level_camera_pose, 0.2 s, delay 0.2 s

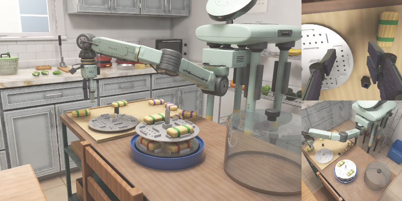R -272 298 1180, 1 100 0, -47 0 88, 54. Base. Camera 417, 0 26 97, 100 0 0
R432574545501600500453500588054 B500500500

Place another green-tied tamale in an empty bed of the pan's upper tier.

R417582560500600500454500589054
